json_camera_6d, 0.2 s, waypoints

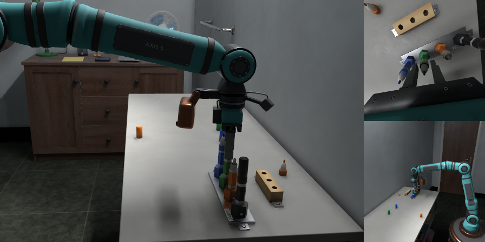R 119 77 939, -2 95 32, -8 32 -94, 32. Camera 478, 3 -95 -32
{"arm": {"position": [0.119, 0.077, 0.939], "rotation": [0.996, 0.048, -0.070, -0.082, 0.318, -0.945], "gripper": 0.032}}

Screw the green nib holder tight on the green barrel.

{"arm": {"position": [0.119, 0.077, 0.939], "rotation": [0.995, 0.051, -0.081, -0.093, 0.318, -0.943], "gripper": 0.016}}
